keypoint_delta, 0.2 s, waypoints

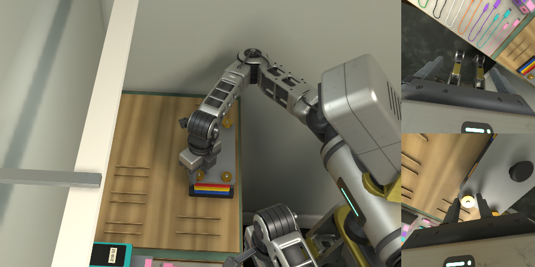R 42 1185 856, 0 100 1, 71 -1 71, 38. L 164 1028 487, 0 100 0, -31 0 95, 110. Base. Camera 2103, 3 76 65, 100 -4 0

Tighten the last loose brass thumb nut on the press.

R500500500522500486478500514 L500500500 B500500500
